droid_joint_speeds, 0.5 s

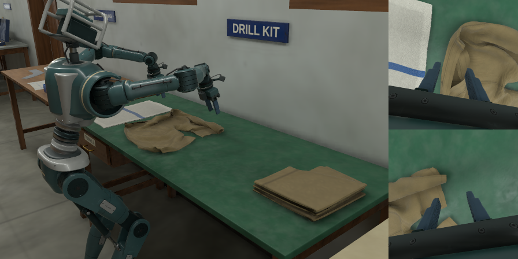R joints 102 38 -104 85 -94 73 -128, 591 -214 947, 31 -3 -95, -8 -100 0, 50. L joints 108 39 -113 89 95 -71 50, 556 207 945, 22 1 -98, 2 -100 0, 48. Torso joints 353. Base. Camera -539 -1602 1519, 55 76 -35, 80 -60 -4

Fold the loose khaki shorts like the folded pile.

[-0.07, -0.18, 0.00, -0.22, -0.03, -0.05, 0.00, 0.54, -0.08, -0.13, 0.03, -0.20, -0.03, 0.05, -0.08, 0.57, 0.000, 0.000, 0.000, 0.000]
